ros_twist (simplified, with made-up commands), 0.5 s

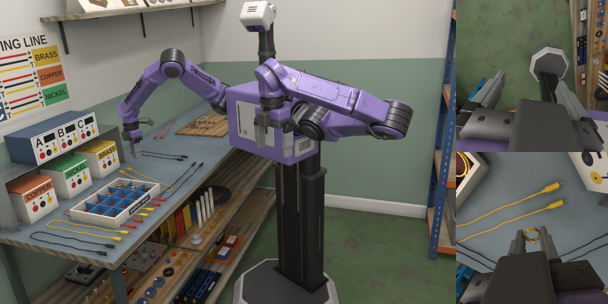R 383 -520 94, 0 0 -100, -7 -100 0, 28. L 317 281 302, 0 0 -100, 0 -100 0, 94. Base. Camera 1055 1010 714, -57 -73 -37, -77 64 -8

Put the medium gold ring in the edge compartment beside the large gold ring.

right_twist: {linear: {x: 0.196, y: 0.125, z: -0.002}, angular: {x: 0.01, y: -0.02, z: 0.38}}
right_gripper: {position: 0.001}
left_twist: {linear: {x: 0.000, y: 0.000, z: 0.000}, angular: {x: 0.00, y: 0.00, z: 0.00}}
left_gripper: {position: 0.094}
cmd_vel: {linear: {x: 0.000, y: 0.000}, angular: {z: 0.000}}
